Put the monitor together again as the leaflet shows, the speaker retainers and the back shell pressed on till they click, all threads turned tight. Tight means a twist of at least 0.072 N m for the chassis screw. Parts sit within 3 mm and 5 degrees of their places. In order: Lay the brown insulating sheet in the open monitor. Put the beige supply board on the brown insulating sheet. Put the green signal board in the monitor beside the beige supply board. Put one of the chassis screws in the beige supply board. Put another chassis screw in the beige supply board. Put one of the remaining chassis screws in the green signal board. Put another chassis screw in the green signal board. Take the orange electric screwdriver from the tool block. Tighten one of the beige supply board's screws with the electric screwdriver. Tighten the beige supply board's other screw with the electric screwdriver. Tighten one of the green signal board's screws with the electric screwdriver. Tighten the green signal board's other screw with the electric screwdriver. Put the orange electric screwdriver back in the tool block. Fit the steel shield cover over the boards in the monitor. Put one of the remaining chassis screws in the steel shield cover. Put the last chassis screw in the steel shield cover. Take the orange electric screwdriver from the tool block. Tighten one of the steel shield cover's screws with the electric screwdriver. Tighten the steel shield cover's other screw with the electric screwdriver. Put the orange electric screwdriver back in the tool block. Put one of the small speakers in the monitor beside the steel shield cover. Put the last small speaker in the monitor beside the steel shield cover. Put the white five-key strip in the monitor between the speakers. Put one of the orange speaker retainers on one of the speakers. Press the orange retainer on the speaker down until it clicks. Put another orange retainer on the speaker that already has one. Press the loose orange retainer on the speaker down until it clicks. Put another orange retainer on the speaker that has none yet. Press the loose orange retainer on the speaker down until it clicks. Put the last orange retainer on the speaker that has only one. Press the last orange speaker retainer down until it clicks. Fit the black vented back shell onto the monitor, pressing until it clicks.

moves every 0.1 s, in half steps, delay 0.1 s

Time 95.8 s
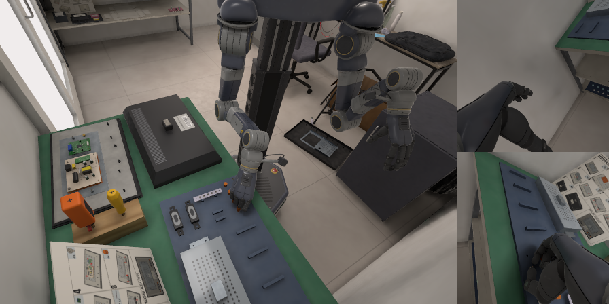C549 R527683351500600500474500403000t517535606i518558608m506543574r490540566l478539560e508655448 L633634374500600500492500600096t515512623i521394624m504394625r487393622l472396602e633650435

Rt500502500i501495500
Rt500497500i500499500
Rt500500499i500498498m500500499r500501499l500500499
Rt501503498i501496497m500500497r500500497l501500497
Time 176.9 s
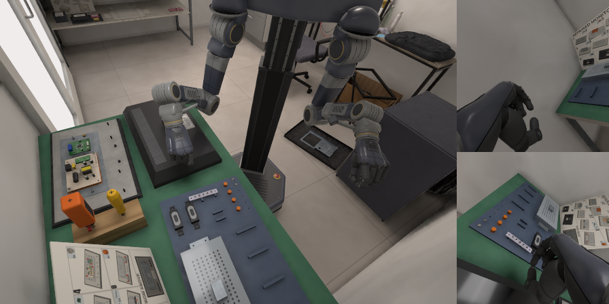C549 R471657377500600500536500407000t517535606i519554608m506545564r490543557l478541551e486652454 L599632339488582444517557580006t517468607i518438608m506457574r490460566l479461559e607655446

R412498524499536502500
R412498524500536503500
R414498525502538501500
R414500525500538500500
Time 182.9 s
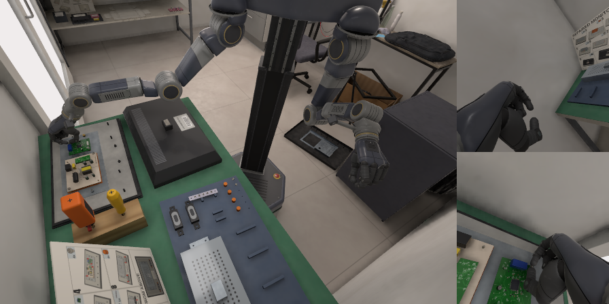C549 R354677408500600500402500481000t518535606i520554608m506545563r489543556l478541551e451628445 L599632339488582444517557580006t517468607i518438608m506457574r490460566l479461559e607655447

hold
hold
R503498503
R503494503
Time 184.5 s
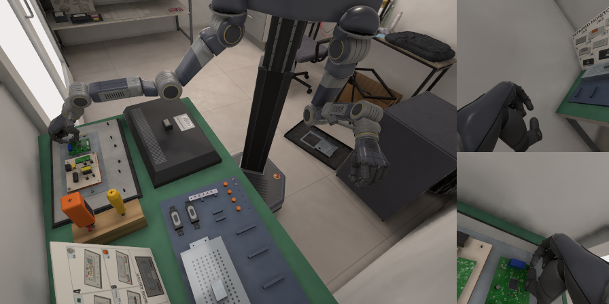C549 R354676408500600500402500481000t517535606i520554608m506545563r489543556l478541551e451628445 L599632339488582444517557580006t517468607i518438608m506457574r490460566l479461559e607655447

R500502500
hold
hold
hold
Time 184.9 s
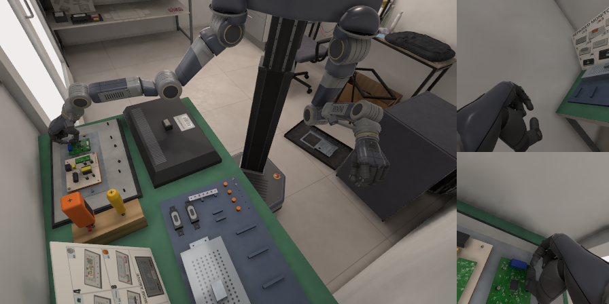C549 R353677408500600500402500481000t518535607i520554608m506545563r489543556l478541551e451628445 L599632339488582444517557580006t517468607i518438608m506457574r490460566l479461559e607655447

hold
R502500501
hold
hold
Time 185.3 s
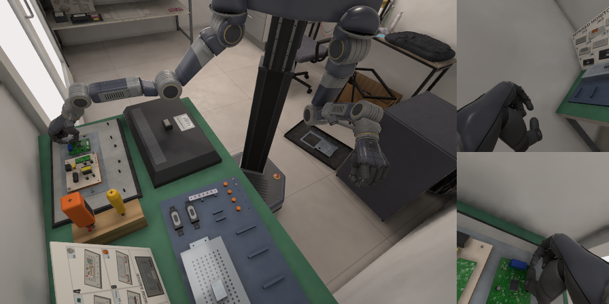C549 R353677408500600500402500481000t518535607i520554608m506545563r489543556l478541551e451628445 L599632339488582444517557580006t517468607i518438608m506457574r490460566l479461559e607655447

R502502501
hold
hold
R502496501
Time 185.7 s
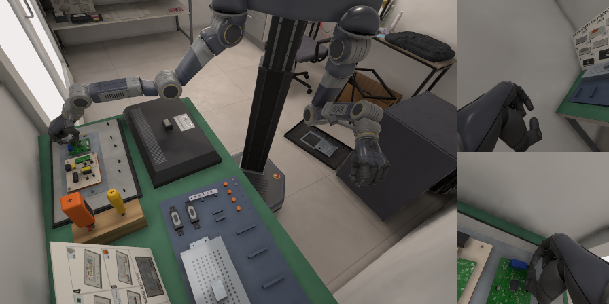C549 R353677408500600500402500481000t518535607i520554608m506545563r489543556l478541551e451628445 L599632339488582444517557580006t517468607i518438608m506457574r490460566l479461559e607655447

R503492503
R504492501
R507496501
R507500501
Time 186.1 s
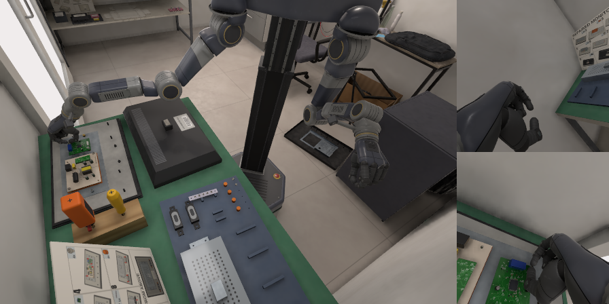C549 R354676408500600500402500481000t519535607i520554608m506545563r489543556l478541551e451628445 L599632339488582444517557580006t517468607i518438608m506457574r490460566l479461559e607655447

R504502501
hold
hold
hold
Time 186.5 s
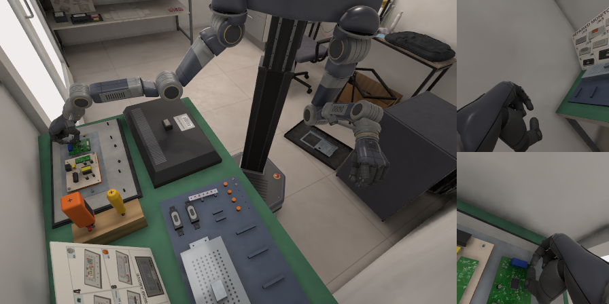C549 R354677408500600500402500481000t519535607i520554608m506545563r489543556l478541551e451629445 L599632339488582444517557580006t517468607i518438608m506457574r490460566l479461559e607655447

R502496501
R502492501
R500492500
R498496499
R500502500
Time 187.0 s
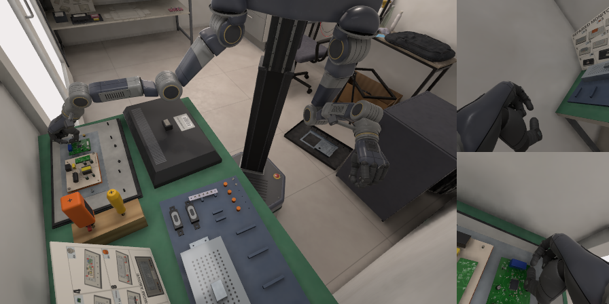C549 R354676408500600500402500481000t519535607i520554608m506545563r489543556l478541551e451628445 L599632339488582444517557580006t517468607i518438608m506457574r490460566l479461559e607655447

R503504500
hold
hold
hold
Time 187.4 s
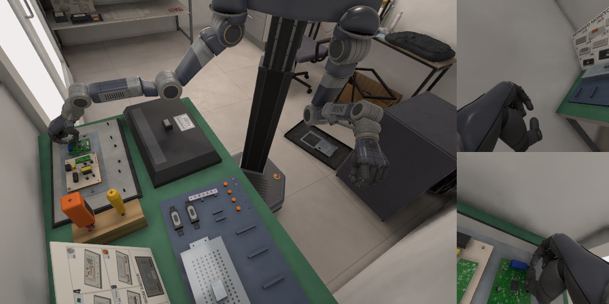C549 R354676407500600500402500481000t519535607i520554608m506545563r489543556l478541551e451628445 L599632339488582444517557580006t517468607i518438608m506457574r490460566l479461559e607655447

R503498503
R502494504t500506496i500496498
R503494505
R505496507
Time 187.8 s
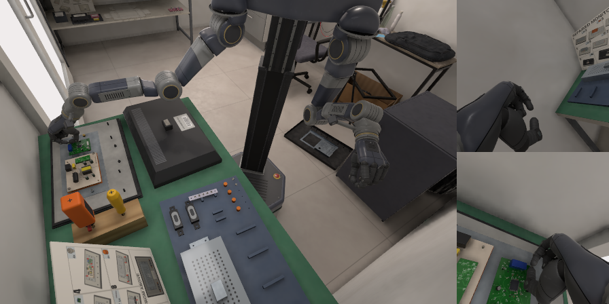C549 R354676408500600500402500481000t518535607i519554608m506545563r489543556l478541551e451628445 L599632339488582444517557580006t517468607i518438608m506457574r490460566l479461559e607655447

R505500507
R502502504
hold
hold
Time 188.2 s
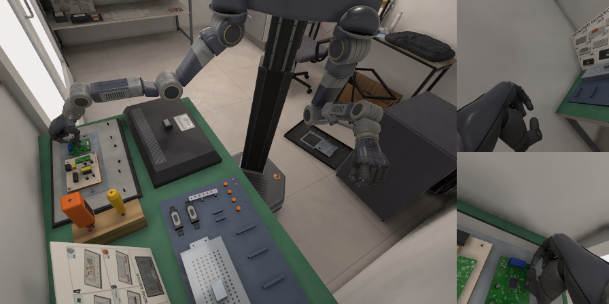C549 R354677409500600500402500481000t518535606i519554608m506545563r489543556l478541551e451629445 L599632339488582444517557580006t517468607i518438608m506457574r490460566l479461559e607655447

hold
R503498500
R504494498
R503494497
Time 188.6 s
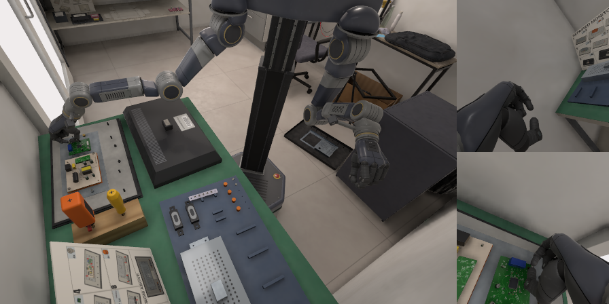C549 R354677408500600500402500481000t518535606i519554608m506545563r489543556l478541551e451629445 L599632339488582444517557580006t517468607i518438608m506457574r490460566l479461559e607655447

R501496496
R503500497
R503502500
hold
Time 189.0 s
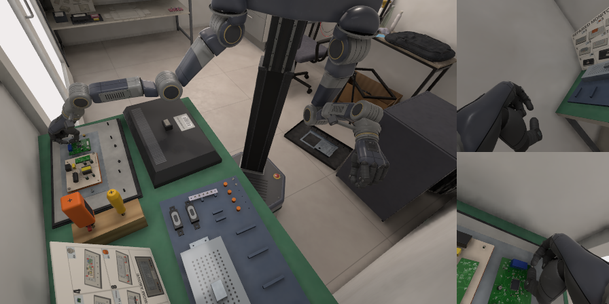C549 R354677407500600500402500481000t518535606i519554608m506545563r489543556l478541551e451628445 L599632339488582444517557580006t517468607i518438608m506457574r490460566l479461559e607655447

hold
hold
R503498503
R502494504
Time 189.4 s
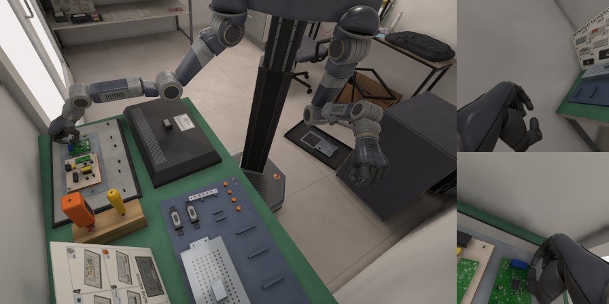C549 R354677407500600500402500481000t518535606i519554608m506545563r489543556l478541551e451628445 L599632339488582444517557580006t517468607i518438608m506457574r490460566l479461559e607655447

R499494504
R498494506
R500500506
R502504504
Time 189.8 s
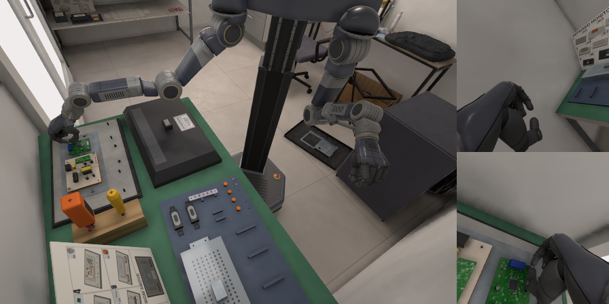C549 R353676408500600500402500481000t518535606i519554608m506545563r489543556l478541551e451628445 L599632339488582444517557580006t517468607i518438608m506457574r490460566l479461559e607655447

hold
hold
hold
R502498501
R503494500
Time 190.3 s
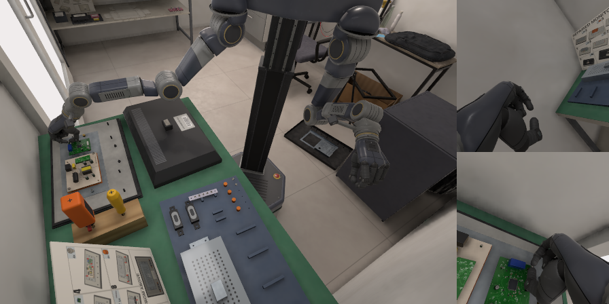C549 R353677408500600500402500481000t518535606i519554608m506545563r489543556l478541551e451628445 L599632339488582444517557580006t517468607i518438608m506457574r490460566l479461559e607655447

R501494498
R501496496
R503500497
R503502500
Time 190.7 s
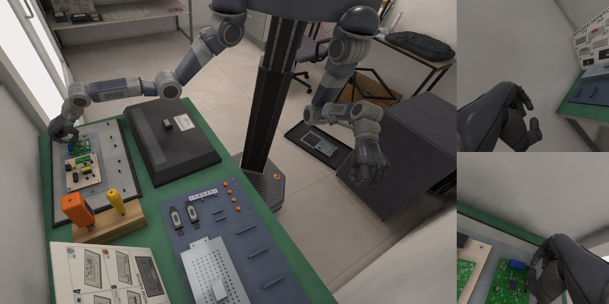C549 R353676408500600500402500481000t518535606i519554608m506545563r489543556l478541551e451628445 L599632339488582444517557580006t517468607i518438608m506457574r490460566l479461559e607655447

R502502501
Rt500505498i501495497
hold
hold
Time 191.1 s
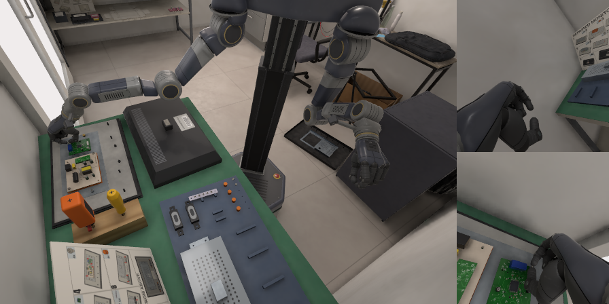C549 R353677408500600500402500481000t518535606i519554608m506545563r489543556l478541551e451628445 L599632339488582444517557580006t517468607i518438608m506457574r490460566l479461559e607655447

R503498503
R503494503
R503494503
R505496504
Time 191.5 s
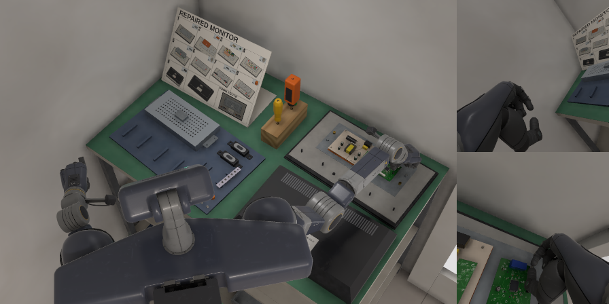C554 R630906519500600500583500556000t517535606i519554608m506545563r489543556l478541551e555857448 L377861487489582556515557419006t517468607i518438608m506457574r490460566l479461559e411884385

R496500495
R496502497
R499502498
hold
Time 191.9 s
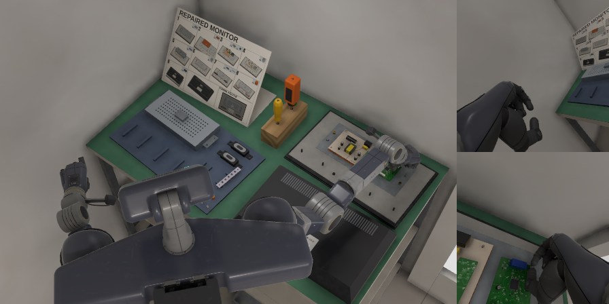C554 R630906519500600500583500556000t517535606i519554608m506545563r489543556l478541551e555858447 L377861487489582556516557419006t517468607i518438608m506457574r490460566l479461559e411884385

hold
hold
R498500496
R498502496
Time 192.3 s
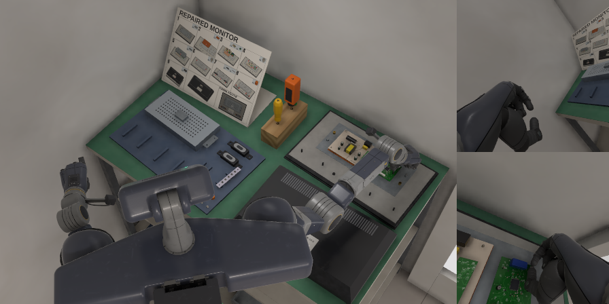C554 R630906519500600500583500556000t517535606i519554608m506545563r489543556l478541551e555858447 L377861487489582556515557419006t517468607i518438608m506457574r490460566l479461559e411884385

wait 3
Rt501503499i501497499
Rt500500501i500499500
Rt500498500i500502500
Rt500497500i499503500
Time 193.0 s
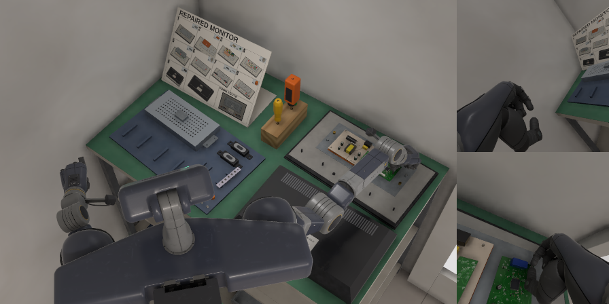C554 R630907519500600500583500556000t518535607i519554608m506545563r489543556l478541551e555858447 L377861487489582556516557419006t517468607i518438608m506457574r490460566l479461559e412884385

Rt500496500i500504500
Rt500499500i499505500m500499504r500498503l501499503
Rm500498507r501497504
Rm500499508r500498506l501498506
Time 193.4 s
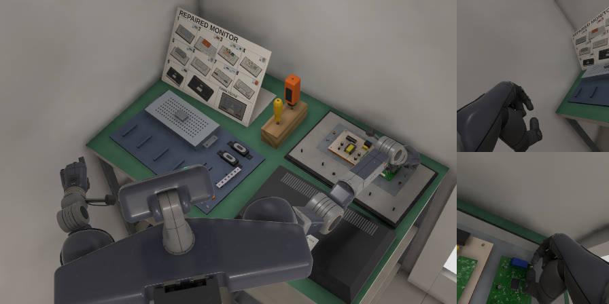C554 R630907519500600500583500556005t518532607i519558608m506545563r489543556l478541551e555858447 L377861487489582556515557419006t517468607i518438608m506457574r490460566l479461559e411884385

R497490499i500501500m500500506
R497476499m500500505r500500503l500500503
R499456498m500500502r500500502l500500502
R499440498m500500502r500500502
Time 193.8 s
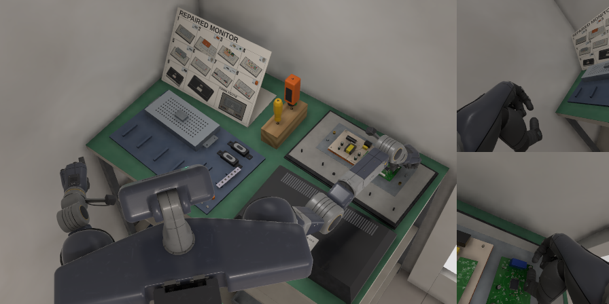C554 R630905519500600500583500556005t518533606i518561608m506543572r490540563l478539557e555858447 L377861487489582556515557419006t517468607i518438608m506457574r490460566l479461559e411884385

R498440496r500500502l500500502
R498452496r500500502
R499468498l501500501
R499484498r500500501
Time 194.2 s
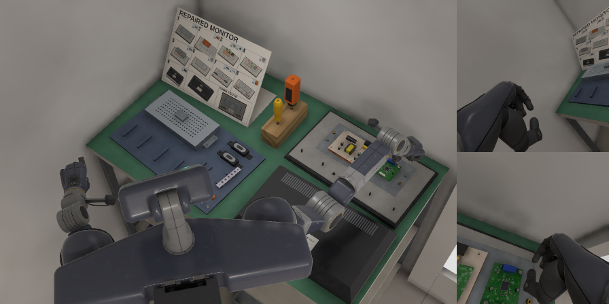C554 R630894519500600500583500556005t518533606i518561608m506543574r490540565l478539559e555856448 L377861487489582556516557419006t517468607i518438608m506457574r490460566l479461559e411884385

hold
hold
Rt500500501i500501502m500500501
Rt500493509i499510511m499501510
Rt500478517i499525517m498514535
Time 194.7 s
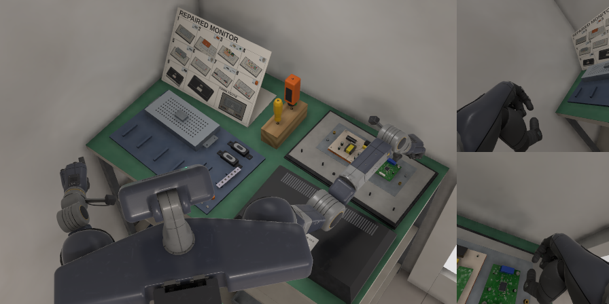C554 R630892519500600500583500556005t518532607i518562610m506543574r490540566l479539559e556856449 L377861487489582556515557419006t517468607i518438608m506457574r490460566l479461559e411884385

Rt501464516i502537513m498537547
Rt499466508i506533505m499558539
Rt498477500m501545517
Rt497488498i504507499m502527502
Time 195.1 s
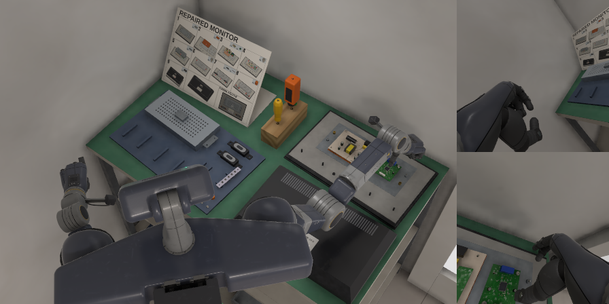C554 R630892519500600500583500556084t518496625i521602625m504587625r490540566l479539559e556856449 L377861487489582556515557419006t517468607i518438608m506457574r490460566l479461559e411884385

Rm502512500
Rm501507500
hold
Rt500503501i500498501m500498500
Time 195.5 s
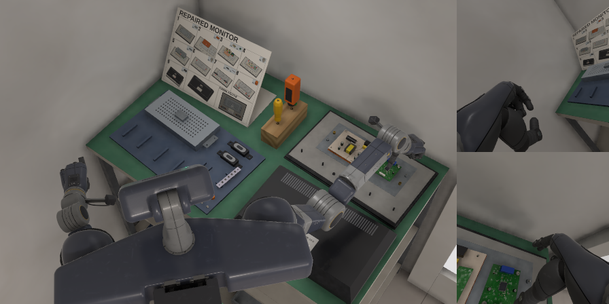C554 R630892519500600500583500556096t515487623i523605624m506606626r490540566l479539559e556856449 L377861487489582556515557419006t517468607i518438608m506457574r490460566l479461559e411884385

R492488502t500511502i500490501m500489500
R483476506500498500500t500511501i500489501m500488500
R471458514500496500500t500512501i500488500m500489500
R461440521500494500500t500510500i500490500m500489500e498492510
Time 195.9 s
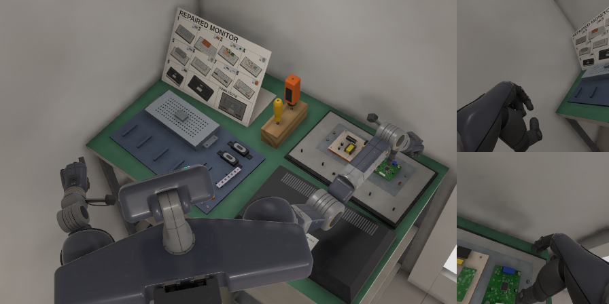C554 R628889520500600500582500557082t515498625i523595626m506596625r490540566l479539559e555856449 L377861487489582556515557419006t517468607i518438608m506457574r490460566l479461559e411884385

R453426527502492499500t500504500i500496500m500495500
R447422528501492502500t500503500i500496500m500495500
R445420529501494502500t500499500i500501500m500499500
R445418529500494500500t500504500i500498500m500497500r500500499l500500499
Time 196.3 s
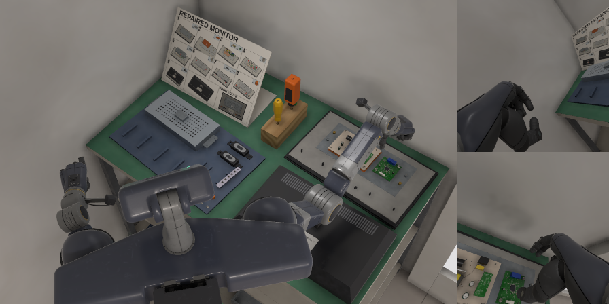C554 R617873527500600500579500561069t515504625i523588626m506588625r490540566l479539559e554854452 L377861487489582556516557419006t517468607i518438608m506457574r490460566l479461559e411884385

R445418529500492500500t500503500m500499500r500500501l500499500
R447418528498492501500m500498500r500500499l500500499
R449422527498494501500t500499500m501500500r500500501l500500501
R452430525500494500500t500501500m500499500
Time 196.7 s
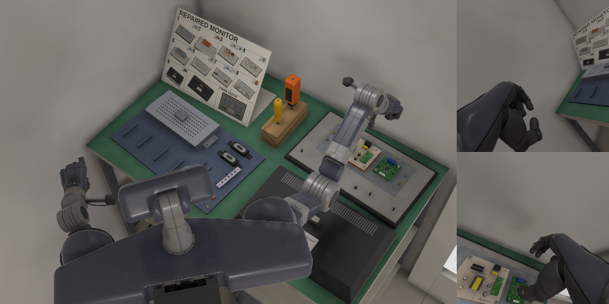C554 R606856533500600500576500565064t515507625i523586626m506586626r490540566l479539559e553847459 L377861487489582556515557419006t517468607i518438608m506457574r490460566l479461559e411884385

R465446519500494500500t500500499m500501500
R475462512t500502500m500499500
R487478504t499500500m500501500
Rt500499500
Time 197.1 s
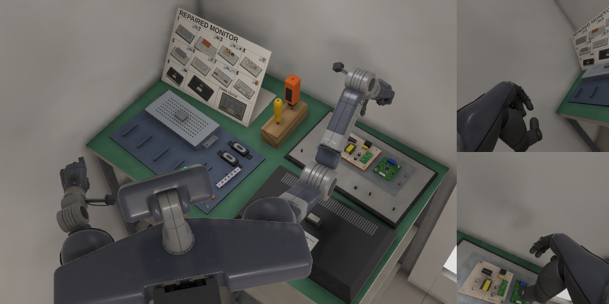C554 R599846537500600500574500567064t515508624i523586626m506586626r490540566l478539560e551841464 L377861487489582556516557419006t517468607i518438608m506457574r490460566l479461559e411884385

Rt500499500
hold
hold
B506504507
B516513522
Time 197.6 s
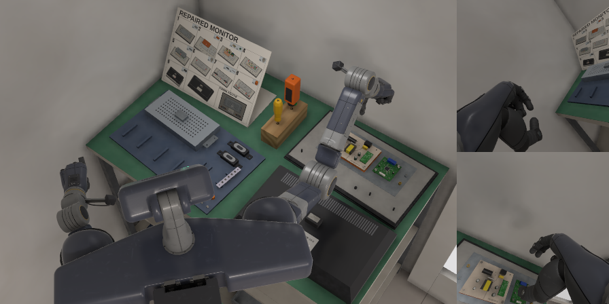C554 R599846538500600500574500567065t515507624i523586626m506587625r490540566l478539560e551840464 L377861487489582556516557419006t517468607i518438608m506457574r490460566l479461559e412884385

B528523539
B536530550
B538532552
B534528547
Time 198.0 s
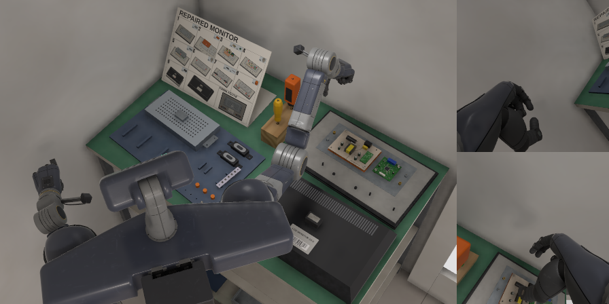C554 R565846563500600500565500576065t515507624i523586626m506587625r490540566l478539560e531840481 L351861486482582554525557422006t517468607i518438608m506457574r490460566l479461559e400884388

B525520534
B512510517
hold
L513494494501500502500
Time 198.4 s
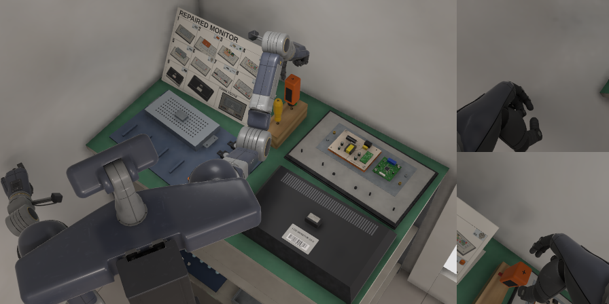C554 R539845578501600499558500581065t515507624i523586626m506587625r490540566l479539560e509841496 L332862483478582553532557424006t517468607i518438608m506457574r490460566l479461559e389884390

hold
hold
hold
hold
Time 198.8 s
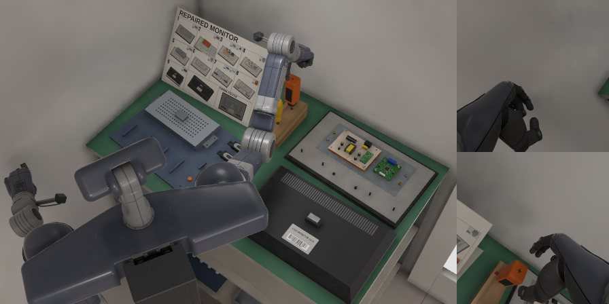C554 R541846578500600500559500581065t515507624i523586626m506587625r490540566l478539560e509840496 L335861483478582553531557424006t517468607i518438608m506457574r490460566l479461559e389884390

hold
hold
hold
R499506498
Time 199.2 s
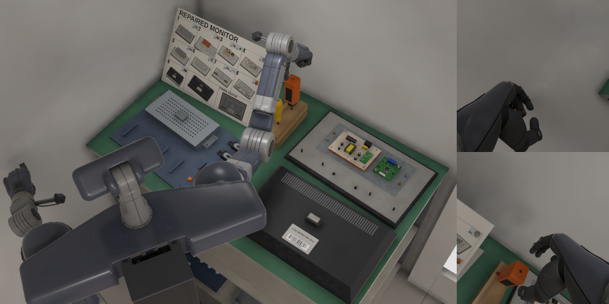C554 R541846577500600500559500581065t515507624i523586626m506587625r490540566l478539560e509840496 L334861483478582553531557424006t517468607i518438608m506457574r490460566l479461559e389884390

R499512498
R501516497
R505514496
hold
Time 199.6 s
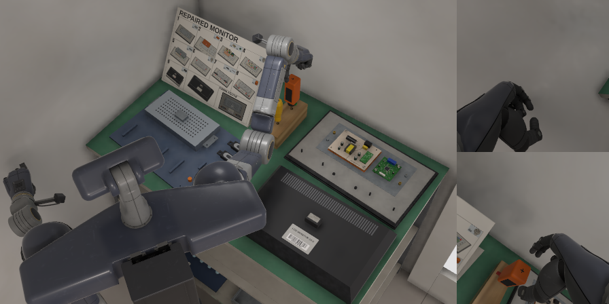C554 R541849578500600500558500581065t515507624i523586626m506587625r490540566l478539560e509842495 L334861483478582553532557424006t517468607i518438608m506457574r490460566l479461559e389884390

R500500496
hold
hold
hold
R497508499502502499500
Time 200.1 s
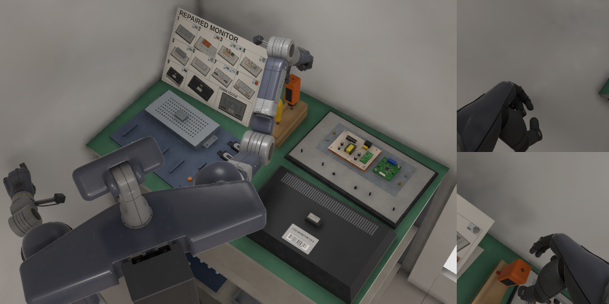C554 R542850577500600500559500581065t515507624i523586626m506587625r490540566l478539560e509843495 L334861483478582553532557424006t517468607i518438608m506457574r490460566l479461559e389884390

R496522500503504496500
R496540500
R497550499
R499556498500502500500
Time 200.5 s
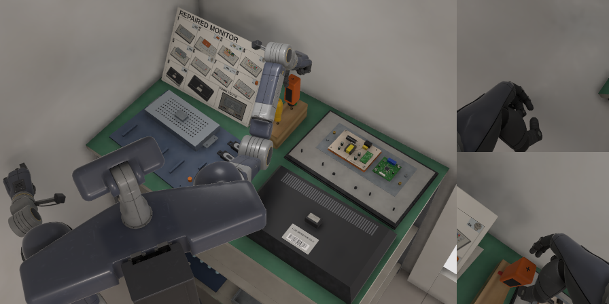C554 R541856578502600501560499580065t515507624i523586626m506587625r490540566l478539560e508846493 L334861483478582553532557424006t517468607i518438608m506457574r490460566l479461559e389884390

R501554497
R501544497
R498530496
R498514496
